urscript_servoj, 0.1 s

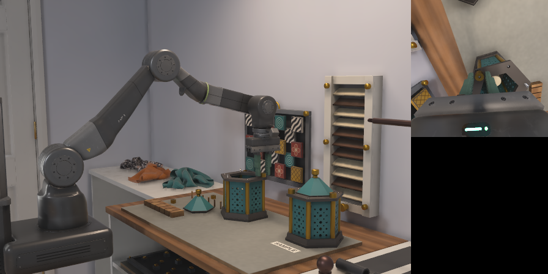R joints 7 55 50 0 75 91, 707 -148 990, 0 0 -100, -99 14 0, 27. Torso joints 484. Base. Camera -364 -1486 1325, 53 84 -12, 85 -53 -1
servoj([0.1255, 0.9555, 0.8686, -0.0037, 1.3165, 1.5891])
rq_move(194)
set_torso([0.484])
set_base([0.000, 0.000, 0.0000])

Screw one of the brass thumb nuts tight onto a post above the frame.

servoj([0.1271, 0.9548, 0.8694, -0.0034, 1.3156, 1.0989])
